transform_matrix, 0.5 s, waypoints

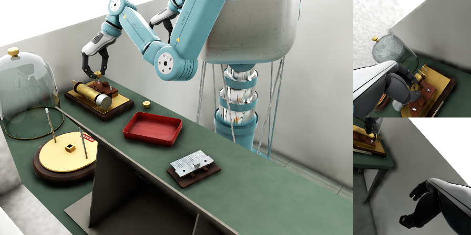R 323 -89 95, 0 0 -100, 100 0 0, 55, tips 15 12 124, 21 82 126, 4 82 125. L 459 212 98, 1 0 -100, -68 -73 0, 16, tips 15 -31 124, 24 -62 126, 6 -61 125. Base. Camera -24 1139 617, 19 -80 -57, -98 -22 -1
right matrix: 0.000 1.000 -0.001 0.323 1.000 0.000 0.000 -0.089 0.000 -0.001 -1.000 0.095; gripper: 0.055; thumb: 0.015 0.012 0.124; index: 0.021 0.082 0.126; middle: 0.004 0.082 0.125
left matrix: 0.730 -0.683 0.006 0.459 -0.683 -0.730 -0.002 0.212 0.006 -0.002 -1.000 0.098; gripper: 0.016; thumb: 0.015 -0.031 0.124; index: 0.024 -0.062 0.126; middle: 0.006 -0.061 0.125
base: 0.000 0.000 0.000

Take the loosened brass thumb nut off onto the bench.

right thumb: 0.015 0.011 0.124; index: 0.021 0.083 0.126
left matrix: 0.804 -0.595 -0.002 0.393 -0.595 -0.804 0.004 0.313 -0.004 -0.002 -1.000 0.102; gripper: 0.002; thumb: 0.018 -0.049 0.118; index: 0.021 -0.051 0.122; middle: 0.006 -0.053 0.122
